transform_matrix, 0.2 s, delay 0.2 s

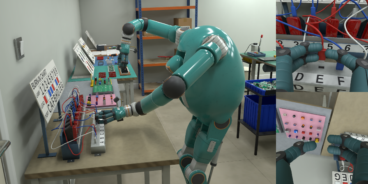R 442 -186 240, 26 1 -97, -21 98 -5, 19, tips 0 -19 130, 12 18 131, -12 17 131. L 599 217 84, 99 8 -10, 8 -100 -3, 7, tips 0 14 129, 12 -7 131, -12 -13 130. Base. Camera 535 1513 587, -11 -95 -29, -99 13 -4
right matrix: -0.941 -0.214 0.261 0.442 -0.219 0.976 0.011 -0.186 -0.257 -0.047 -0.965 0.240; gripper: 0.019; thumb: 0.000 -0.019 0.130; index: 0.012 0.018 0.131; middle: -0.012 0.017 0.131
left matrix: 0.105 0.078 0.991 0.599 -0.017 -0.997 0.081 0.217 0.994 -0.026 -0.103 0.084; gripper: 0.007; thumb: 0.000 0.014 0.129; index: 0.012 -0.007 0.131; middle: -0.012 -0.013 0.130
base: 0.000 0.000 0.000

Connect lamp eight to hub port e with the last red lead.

right matrix: -0.983 -0.014 0.181 0.429 -0.012 1.000 0.011 -0.192 -0.181 0.009 -0.983 0.239; middle: -0.012 0.018 0.131
left matrix: 0.105 0.079 0.991 0.600 -0.017 -0.997 0.081 0.217 0.994 -0.026 -0.103 0.084; gripper: 0.000; thumb: 0.000 0.000 0.121; index: 0.012 0.004 0.124; middle: -0.012 -0.002 0.124
